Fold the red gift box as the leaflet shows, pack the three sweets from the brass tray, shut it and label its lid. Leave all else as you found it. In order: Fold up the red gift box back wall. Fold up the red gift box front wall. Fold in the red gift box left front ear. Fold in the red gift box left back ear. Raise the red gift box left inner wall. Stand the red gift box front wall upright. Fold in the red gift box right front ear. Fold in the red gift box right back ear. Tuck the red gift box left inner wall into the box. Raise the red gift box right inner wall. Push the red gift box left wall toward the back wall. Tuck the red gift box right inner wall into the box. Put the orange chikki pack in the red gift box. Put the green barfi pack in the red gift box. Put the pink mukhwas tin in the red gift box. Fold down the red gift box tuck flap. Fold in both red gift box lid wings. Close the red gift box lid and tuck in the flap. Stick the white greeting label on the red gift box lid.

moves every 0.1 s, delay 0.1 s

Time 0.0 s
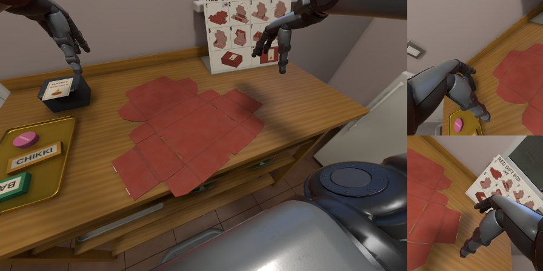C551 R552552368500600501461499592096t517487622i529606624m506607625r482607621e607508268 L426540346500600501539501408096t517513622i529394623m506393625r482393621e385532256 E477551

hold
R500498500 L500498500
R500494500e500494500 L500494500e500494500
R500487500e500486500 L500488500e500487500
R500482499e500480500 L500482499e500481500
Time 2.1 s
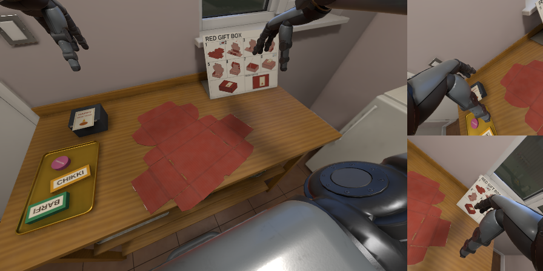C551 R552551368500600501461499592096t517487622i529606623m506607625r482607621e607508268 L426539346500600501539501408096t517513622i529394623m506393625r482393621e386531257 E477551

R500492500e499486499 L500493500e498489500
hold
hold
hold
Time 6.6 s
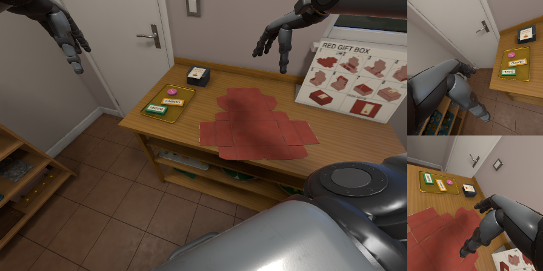C551 R552552368500600501461499592096t517487622i529606623m506607625r482607621e608507264 L427540346500600501539501408096t517513622i529394623m506393625r482393621e387532260 E477551

B499499419
B499499419
B499499420
B500499423
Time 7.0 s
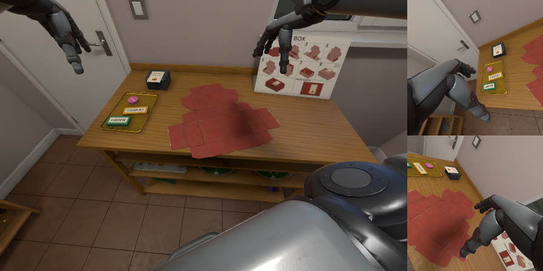C551 R552552368500600501461499592096t517487622i529606623m506607625r482607621e608507264 L427540346500600501539500408096t517513622i529394623m506393625r482393621e387532260 E477551

B499499426
B499499432
B499499436
B499499443
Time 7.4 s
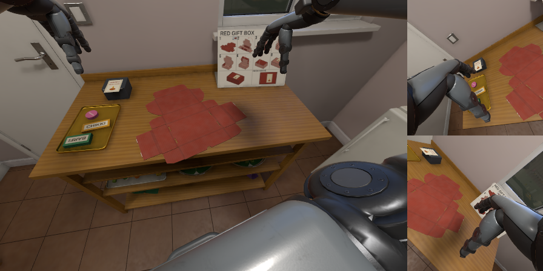C551 R552552368500600501461499592096t517487622i529606623m506607625r482607621e608507265 L427540346500600501539501408096t517513622i529394623m506393625r482393621e387532260 E477551

B499499450
R499500500 B499499458
L498500499 B499499466
R498499500 B499499475
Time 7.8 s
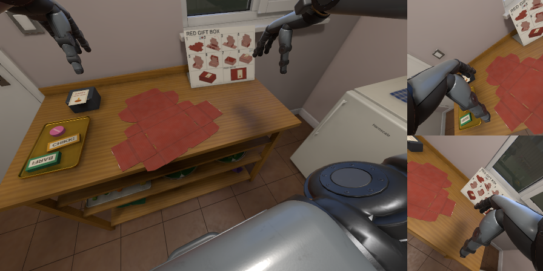C551 R552553368500600501461499592096t517487622i529606623m506607625r482607621e607507266 L427540346500600501539501408096t517513622i529394623m506393625r482393621e386532258 E477551

B499499484
R498500500 L498500499
hold
hold
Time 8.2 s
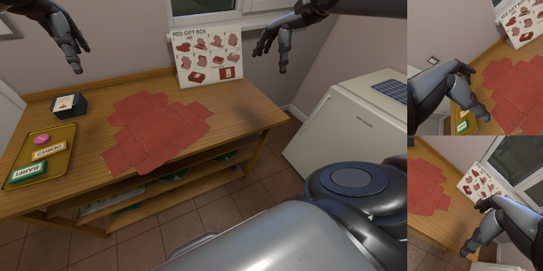C551 R552553368500600501461499592096t517487622i529606623m506607625r482607621e607508268 L426540346500600501539501408096t517513622i529394623m506393625r482393621e385532256 E477551

hold
hold
L501499500
hold
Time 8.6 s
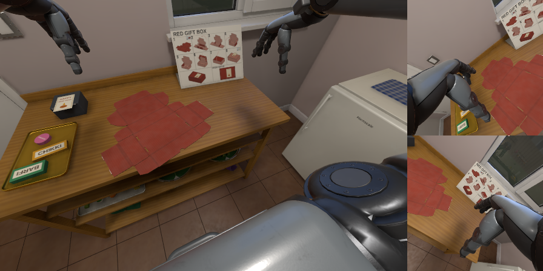C551 R552552368500600501461499592096t517487622i529606623m506607625r482607621e607508268 L426540346500600501539501408096t517513622i529394623m506393625r482393621e385532256 E477551

hold
hold
B500500500 E507499
E528494
E555489
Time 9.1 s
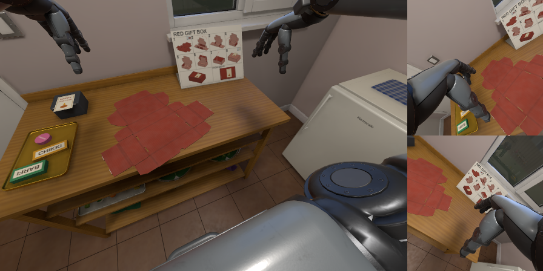C551 R554553367500600501463499593096t517487622i529606623m506607625r482607621e608508266 L428540347500600501537501407096t517513622i529394623m506393625r482393621e386532258 E478551

E572486
E567487
E543491
hold
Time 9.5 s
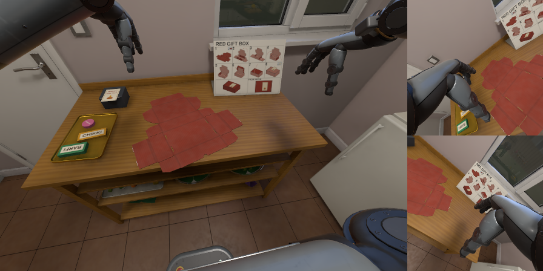C548 R589554347500600501489499599096t517487622i529606623m506607625r482607621e613509235 L462541361500600501511501401096t517513622i529394623m506393625r482393621e398533288 E493548

hold
hold
hold
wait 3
R500500501
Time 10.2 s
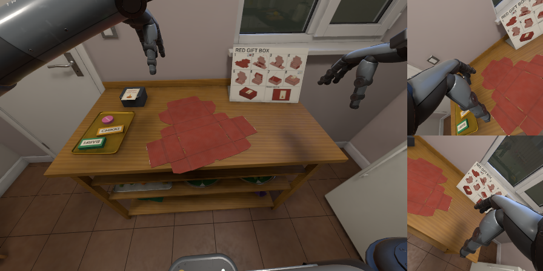C547 R594554343500600501494499600096t517487622i529606623m506607625r482607621e613509230 L468541363500600501506501400096t517513622i529394623m506393625r482393621e400533292 E496547

R499501504500499500500
R499503508500498500500
R498504512500497499500e510511514
R497506515500497499500e512515519
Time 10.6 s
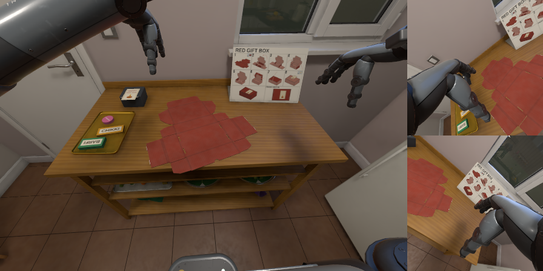C547 R593555346501600501491499600096t517487622i529606623m506607625r482607621e616512234 L468541363500600501506501400096t517513622i529394623m506393625r482393621e400533292 E496547

R496507518500496500500e512517523
R495509521499496500500e512520527
R493511524499495500500e512524531
R491514526500495500500
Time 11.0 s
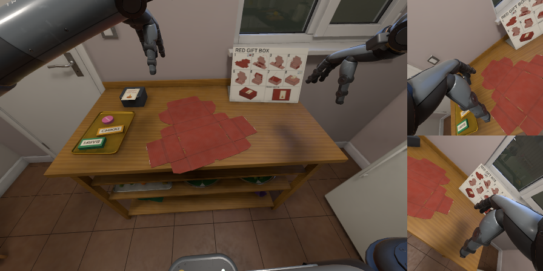C547 R591559355501600499484501599096t517487622i529606623m506607625r482607621e621521246 L468541363500600501506501400096t517513622i529394623m506393625r482393621e400533292 E496547

R489516528500495499500
R487519529499496499500
R484521530499496500500
R481524529499496500500e496536538
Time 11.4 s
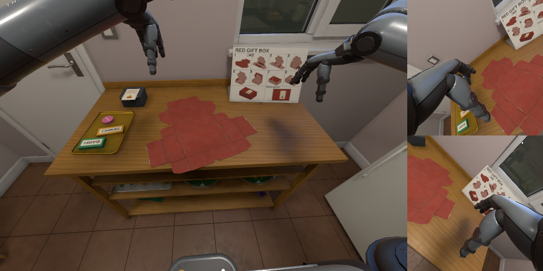C547 R585567368501600498478502597096t517487622i529606623m506607625r482607621e623535263 L468541363500600501506501400096t517513622i529394623m506393625r482393621e400533292 E496547

R478526528499497499500e491539540
R475528526498498499500e487539538
R473529523497498500500e483535535
R471529521497497500500e480535531
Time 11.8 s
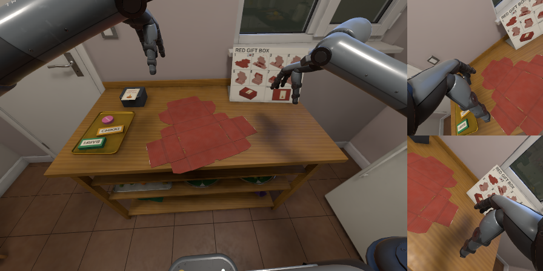C547 R575579380502600494474507596096t517487622i529606623m506607625r482607621e617552280 L468541363500600501506501400096t517513622i529394623m506393625r482393621e400533292 E496547

R469528518497497499500e477533529
R469527514497498499500e476530525
R469525511497499499500e475527522
R471523508497499499500e476524518
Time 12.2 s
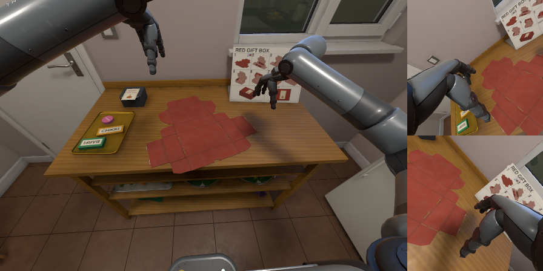C547 R561591387503599488471512595096t517487622i529606623m506607625r482607621e607565291 L468541363500600501506501400096t517513622i529394623m506393625r482393621e400533292 E496547

R473519506498498499500e478521514
R477516504498498499500e480518511
R481513502498499499500e484513508
R486510501498500499500e488508506
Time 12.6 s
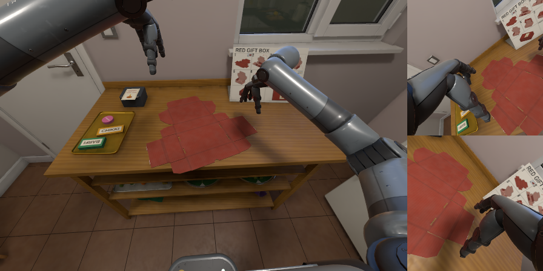C547 R551599389505599484469516594096t517487622i529606623m506607625r482607621e598573297 L468541363500600501506501400096t517513622i529394623m506393625r482393621e400533292 E496547

R491505500e493505503
R496502500e497503501
hold
hold
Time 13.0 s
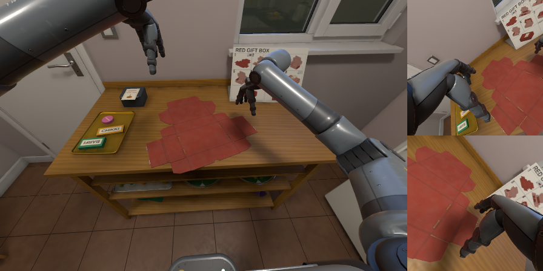C547 R549600389505598483469517594096t517487622i529606623m506607625r482607621e596574298 L468541363500600501506501400096t517513622i529394623m506393625r482393621e400533292 E496547

hold
Lt507496501i500497499m500499500
Lt537474501i501488494m500491498r500496499
Lt558444488i503473483m500475493r499487495
Lt550419468i504469476m500467487r497473485
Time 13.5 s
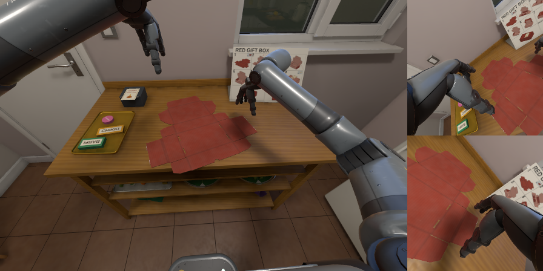C547 R549600389505598484469517594096t517487622i529606623m506607625r482607621e596574298 L468541363500600501506501400090t554489623i530383619m506382623r482388620e400533292 E496547

Lt511413454i503477481m500470484r497470480
Lt483436463m500479484
Li501494494r499490491
Lt487489494i501494493m500495494r500496495
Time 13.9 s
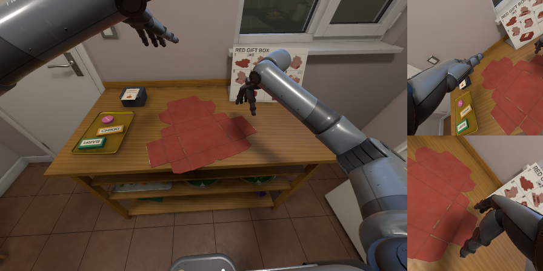C547 R549600389505598484469517594096t517487622i529606623m506607625r482607621e596574298 L468541363500600501506501400028t565401576i533362603m506349604r478358600e400533292 E496547

Lt493496498
Rt507504502i500503499m500501500 Lm500499499
Rt537526501i501512494m500509498r500504499 Lt498499500
Rt558557488i503527483m500525493r499513495
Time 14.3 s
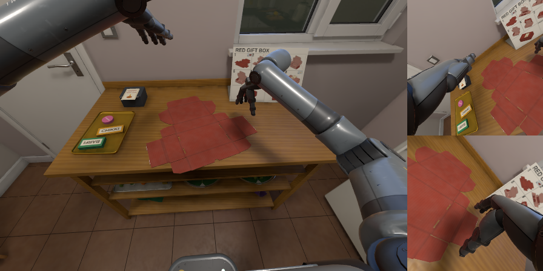C547 R549600389505598484469517594096t530494624i529610622m506610624r482608621e596574298 L468541363500600501506501400026t558397574i533360600m506347601r478356597e400533292 E496547

R500500499t550581467i504531476m500533487r497527485
Rt511587454i503524481m500529484r497530480
Rt483564463m500521484
Rm500512489r499510491
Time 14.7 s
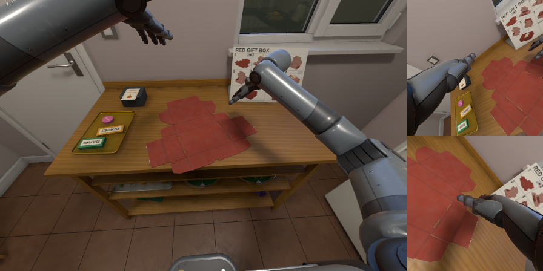C547 R549600389505598484469517594035t573591580i533639601m506647607r479640602e596574298 L468541363500600501506501400027t558397574i533360600m506347601r478356597e400533292 E496547

Rt485511495i500501499r499505495
Rt493504499i500501499
R500503501 L499507499500499500500
R499508502 L498518497499497500500
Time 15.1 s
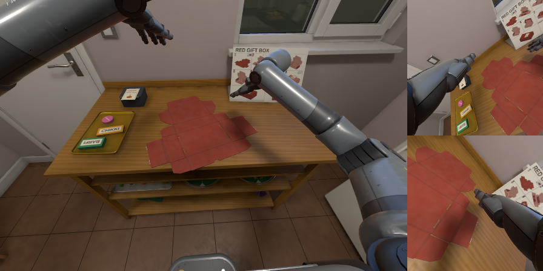C547 R549601389505599484469517594027t558603574i533641599m506653602r478645597e596574298 L467542363500600501507501400027t558397574i533360600m506347601r478356597e400534292 E496547

R499513502t500500499i500501499r500500499 L496531496498496499500
R499514503500499500500 L494541496497494499500
R498517503r500499500 L493548495497493499500
R498522504i500501499 L493550494497493499500
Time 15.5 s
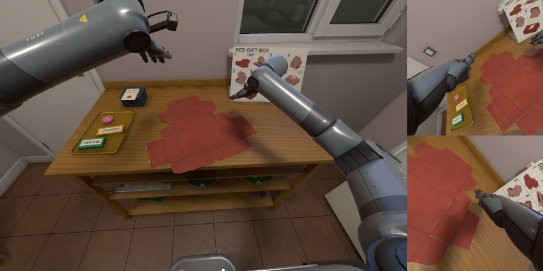C547 R548607390506598483469518593028t558603574i533642598m506653602r478644597e595577298 L465559361502600497516497401026t558397574i533360600m506347601r478356597e396541289 E496547

R498524504 L494550494496493499500e491516493
R498524504r500501500 L494549495496493500500
R498524503i500501499 L493549495497493500500
R499523502 L493550495497492499500
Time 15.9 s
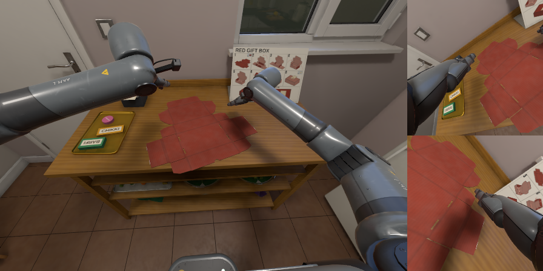C547 R547618392506598483469518593028t558603574i533642597m506653602r478645597e592580297 L462582358503600492526491404026t558397574i533360600m506347601r478356597e393549287 E496547

R500521501 L493550495497492499500
R500520501 L493550495497493499500
R500519501 L493549496497493499500e499518496
R500517500 L493549496497493499500e500516497
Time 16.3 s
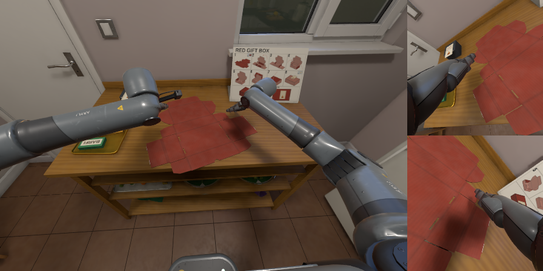C547 R547627393506598483468518593029t558603574i533643597m506653602r478645597e591583297 L459604356506599488537486408026t558397574i533360600m506347601r478356597e391558285 E496547

R500515500 L494549496497494499500e501518497
R500512499 L495547497498495500500e502520497
R500509500 L496543499499497500500e503517498
R500509500 L498538499
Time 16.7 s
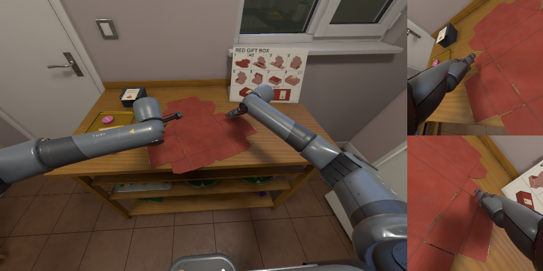C547 R547633393506598483468518593029t558603574i533643597m506653602r478645597e590585296 L457625355507599484544483412026t558397574i533360600m506347601r478356597e392566283 E496547

R500507500 L500530499
R500507499 L501522499
R500507499 L500515500
R500508499 L500513500
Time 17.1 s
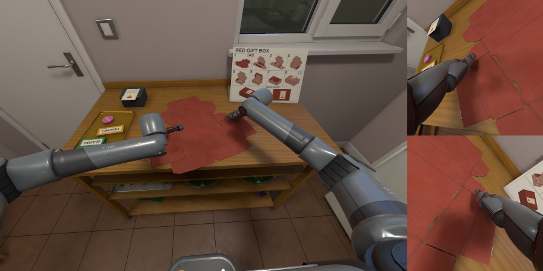C547 R547636393505599484468516593029t558603574i533643597m506654600r478645597e590587296 L457635355508599485544483412026t558397574i533360600m506347601r478356597e393571283 E496547

R500508500 L500510500
Li500498496
Ri500497503m500497503 L499506501
Ri500497502m500497504 Li500498496
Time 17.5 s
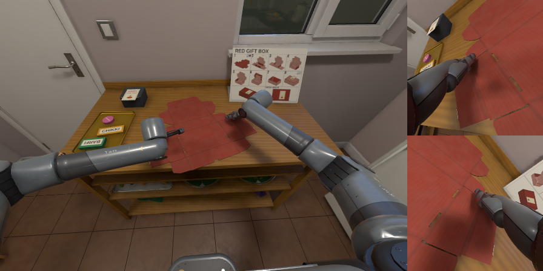C547 R547636393505599486468515594029t558603574i533643597m506655599r478645597e590587296 L457637356507599487544485411028t558397574i533359599m506346600r478356597e393572284 E496547

Ri500498501m500497504 Li500498496m500502503
R500503499i500501498m500497504 L500503500i500498496
R501498496m500496504 L500501498i500498496m500503503
R502497492i500501499m500496505 L500499497i500498496m500501502
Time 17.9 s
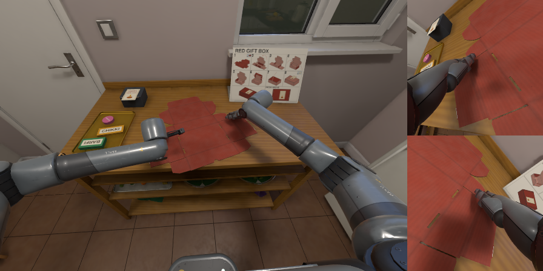C547 R547636392505599486469515594029t558603574i533642596m506654600r478645597e591587295 L457636355507599487544485411028t558397574i533358598m506345600r478356597e393572283 E496547

R504498488498501499500m500496505 L500498494i500498495m500502502
R501499481498502500500 L500498491498501499500m500504504
R497500475499504500500i500500501m500497503 L499498490i500500498m500503504
R494501473499505500500m500497503 L497499489499502499500i500500501m500504504
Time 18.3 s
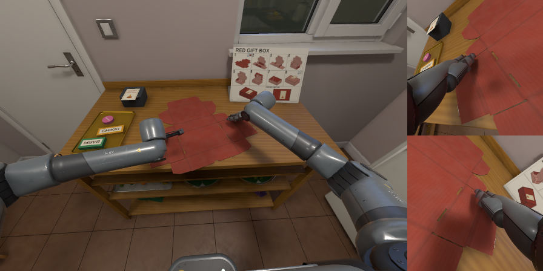C547 R547635384505599484472516595029t558603574i533643596m506653602r478645597e596589289 L457635352507599485543484411029t558397574i533357594m506346601r478356597e392571281 E496547

R493500473499505500500 L493500489499504500500
R493500473499505500500 L490501488499505500500i500501502m500502502
R493501472499505500500 L488501487499505500500m500502503
R493500472498505500500e510503487 L487501487499505499500m500503503e487489487
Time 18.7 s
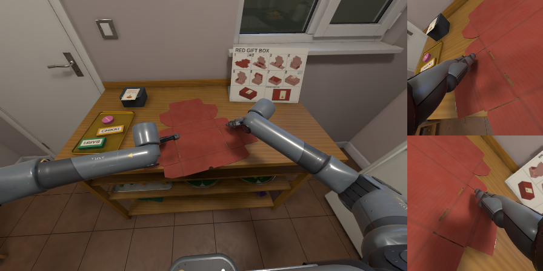C547 R544635372503599484480516597028t558603574i533643597m506652602r478645597e600592282 L453635346506599485536484408028t558397574i533357596m506347601r478356597e387569276 E496547

R492500472498504500500m500498502e509502488 L487500488499506499500
R493501473499504499500 L487500488499506500500
R493501473499505500500 L487501488499505500500
R492501473499505500500 L487501488499505500500
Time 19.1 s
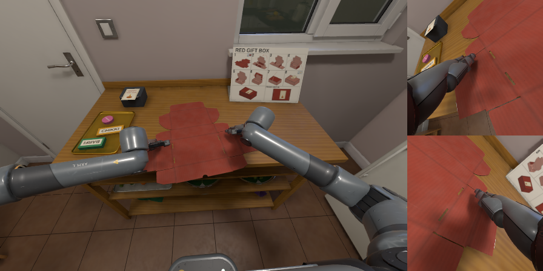C547 R541635360502599484487516598028t558603574i533643597m506652602r478645597e604593276 L448635341504599484527484405027t558397574i533357596m506348602r478356597e382564269 E496547

R493500473499505500500m500498502 L487501488499505499500
R493500473499505500500 L487501489499505499500
R493500473499505500500m500499502 L488501489499505500500
R493500474499505500500m500499502 L488501490499504500500
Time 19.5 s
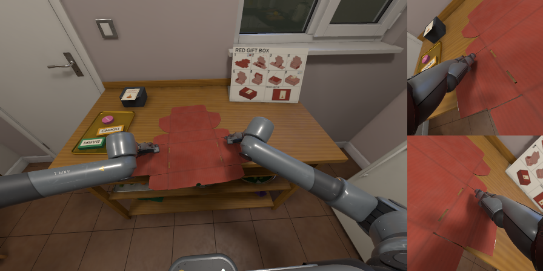C547 R538635348501599483495517598028t558603574i533643597m506653602r478645597e605596270 L442635336503599484519483403028t558397574i533357596m506348601r478356597e378560262 E496547

R493500477499504500500m500499502 L489501490499504500500
R495501484499503500500m500499500 L492500493499503500500m500503504
Rm500499501
Rm500498502 L499501500m500503504
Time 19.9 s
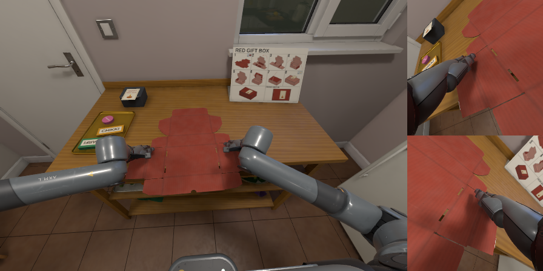C547 R536635342500599483500517599028t558603574i533643597m506652603r478645597e606598267 L439635334502599483514483402028t558397574i533357596m506348602r478356597e376557259 E496547

Rm500499500
R500501500 Lm500502503
R500494501m500500499 L499494501m500502502
R500484503m500500498 L499482504m500503503
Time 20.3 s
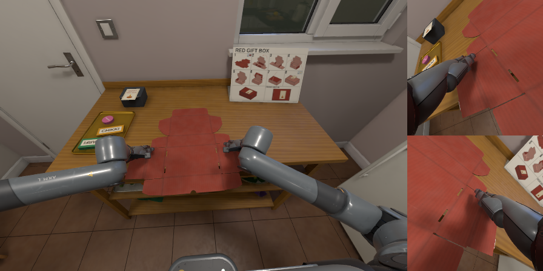C547 R536634342500599483499517599027t558603574i533643597m506650605r478645597e606597267 L439634334502599483514483402027t558397574i533357596m506348604r478356597e376556258 E496547

R502479507500496501500m500503496 L504478502502503499500m500501501
R507481510503491503500m500504496 L513483495506509499500m500496495
R511490510504488506500 L518492488509513499500
R513499509504486507500m500503496 L521500485510515498500m500495494
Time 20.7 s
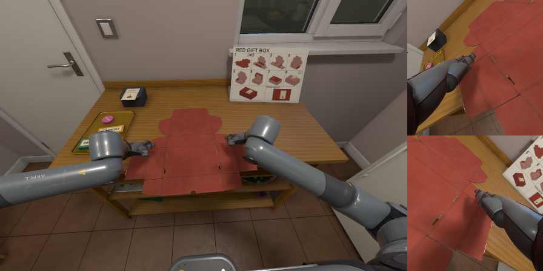C547 R539627345497599486487514598028t558603574i533643597m506652603r478645597e609594267 L443627332502600491503491400026t558397574i533357596m506351606r478356597e375553255 E496547

R513504510505485507500m500502497e516488484 L521504485510515498500m500496495
R513506511505485507500m500500499e514488486 L520506486510515498500
R513506512505485507500 L520507488511515498500m500501500
R513506513505485508500 L521507489511515498500
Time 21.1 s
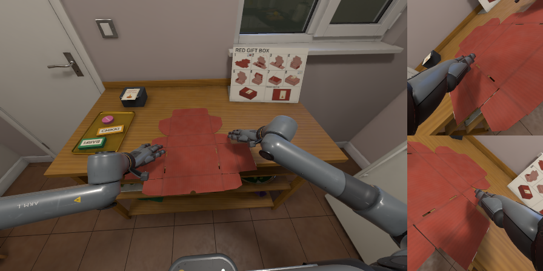C547 R544629350490599492463504593029t558603574i533643597m506653601r478645597e615589261 L452629326504600507479507402026t558397574i533357596m506351606r478356597e374556250 E496547

R512506514505485508500 L521507491510515498500m500496495
R512506515505486507500 L521508492511515498500
R511506516505486507500 L522512494511514496500
R511507516505485507500 L522517495511513494500e503526493
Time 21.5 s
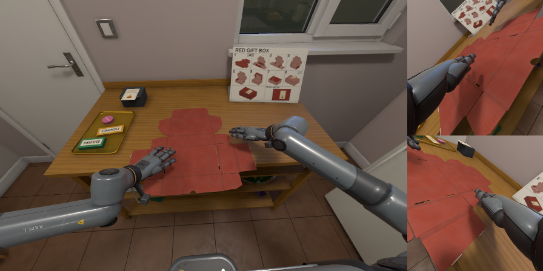C547 R549632357480598495443492582029t558603574i533643597m506653601r478645597e616586261 L462633323511597522459524412026t558397574i533357596m506350605r478356597e374563247 E496547

R510507517505485507500 L523519496512513493500m500501500e506532491
R509507518505485507500 L524520497512513493500
R508507519505485507500 L519522499509510494500m500496495
R507508519504485507500 L513523499506507496500m500494493
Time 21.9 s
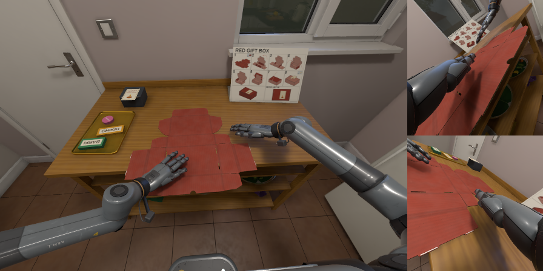C547 R553635365470595497428479566029t558603574i533643597m506653601r478645597e613588267 L472642322525591534447542426025t558397574i533357596m506353608r478356597e378579242 E496547

R506507520505485507500 L507522499504504498500
R506507521505485506500 L502522500
R505507521505485506500 L500516500m500501500
R504507521505485507500 Lm500497496
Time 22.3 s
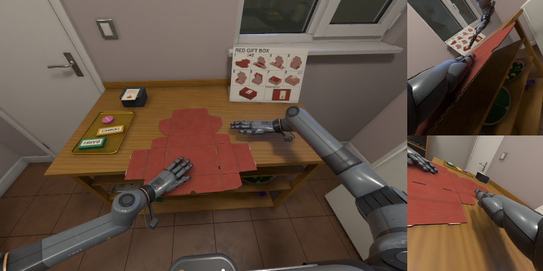C547 R555638374461592496417467546029t558603574i533643597m506653601r478645597e602591280 L474651322528589537445546430027t558397574i533357596m506348603r478356597e383590235 E496547

R504507519504487505500
R503506515503491504500
R501504508502495502500 Lm500499498
Lm500499498
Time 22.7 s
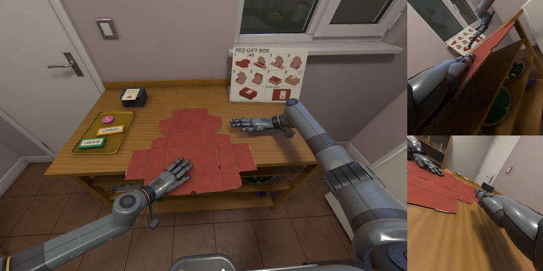C547 R555640380455589494414459531029t558603574i533643597m506653601r478645597e592588293 L474651322528589537446546430028t558397574i533357596m506347602r478356597e383591234 E496547

Lm500499497
Lm500499497
Lm500499497
Lm500500497
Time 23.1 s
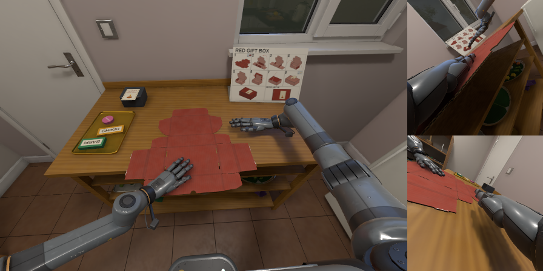C547 R555640380456589494414459531029t558603574i533643597m506653601r478645597e591588293 L474651322528589537446546430028t558397574i533357596m506347602r478356597e383591235 E496547

L500502501500500500500m500499496
L501503502505500500500m500500497r500501501
L502504504509500501500m500500499r500501502
L502504505511500501500t499500500m500502503r500500501
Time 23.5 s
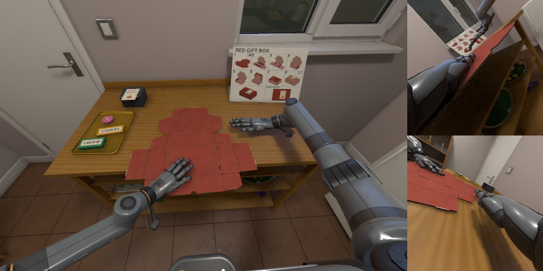C547 R556640380456589494414459531029t558603574i533643597m506653601r478645597e592588293 L474652323528586543446551433028t558397574i533357596m506347599r478356597e388598227 E496547

L501505505511500501500m500501503
L498507505511500502500m500502504
L498506505512500502500m500501502
L498506505512499501500t500500499
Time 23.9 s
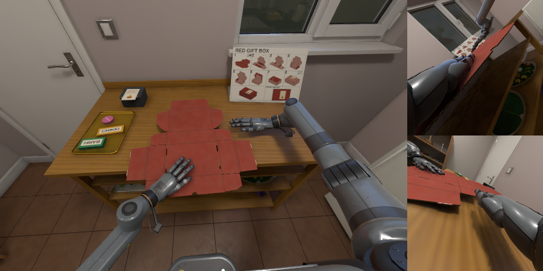C547 R555640380456589494414459531029t558603574i533643597m506653601r478645597e591588293 L474654326527578557444561443028t557396574i533357596m506347601r478355597e417615206 E496547

R500500501 L499505506512499501500t499500499i500501501m500500501r500501500
L499505507512499501500t501500500
L499504507512499501500t504501500r500500499e530506500
L499504507511499502500i500501502m500499499r500501501e518504503
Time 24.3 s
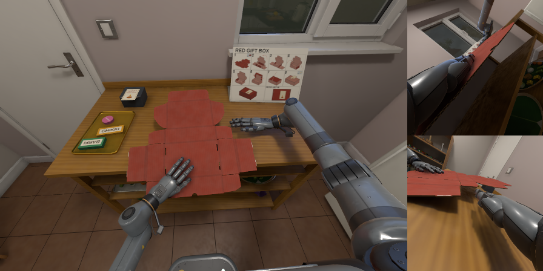C547 R556640380456589494414459531029t558603574i533643597m506653601r478645597e591588293 L473655328526567570444569455028t557396574i533357596m506346601r478355596e437619202 E496547

L499503507510499502500t500500501m500501500r500500501e514503505
L499502505506499501500m500501501r500500501
Lt500500501i500501501m500501500r500501502
Lm500502502r500501501
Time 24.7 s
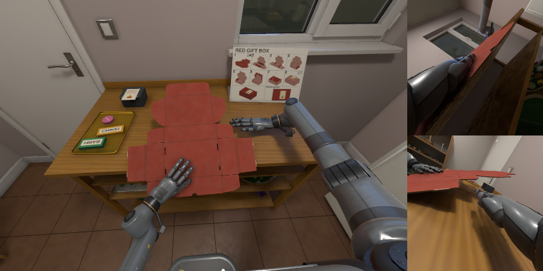C547 R556640380456589494414459531029t558603574i533643597m506653601r478645597e591588293 L473656330525560576444573461029t558397574i533356596m506346600r478355596e441619203 E496547

L500500503t502500500r500502501
R497501501500499500500 Li500502502m500502503
R486501502501497500500 Lr500501501
R474502504502496500500 Lt499499500i500502503
